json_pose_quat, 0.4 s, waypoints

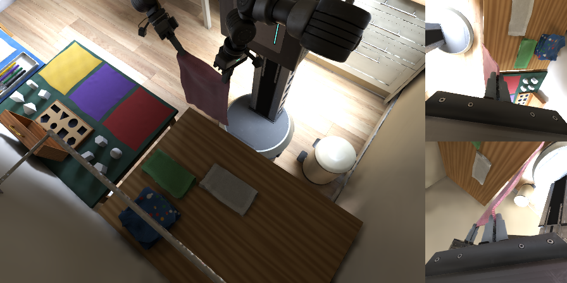R 357 -180 1208, 9 70 -71, -59 -54 -60, 3. L 362 25 1209, 23 -11 -97, 96 -15 24, 3. Base. Camera 774 357 1949, -25 -28 -93, -61 79 -8
{"right": {"position": [0.357, -0.180, 1.208], "rotation": [0.371, -0.874, 0.305, 0.077], "gripper": 0.003}, "left": {"position": [0.362, 0.025, 1.209], "rotation": [0.116, 0.755, 0.643, 0.054], "gripper": 0.003}, "base": [0.000, 0.000, 0.000]}

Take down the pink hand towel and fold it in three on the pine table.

{"right": {"position": [0.358, -0.178, 1.208], "rotation": [0.370, -0.874, 0.306, 0.078], "gripper": 0.000}, "left": {"position": [0.362, 0.027, 1.209], "rotation": [0.116, 0.756, 0.642, 0.053], "gripper": 0.001}, "base": [0.000, 0.000, 0.002]}
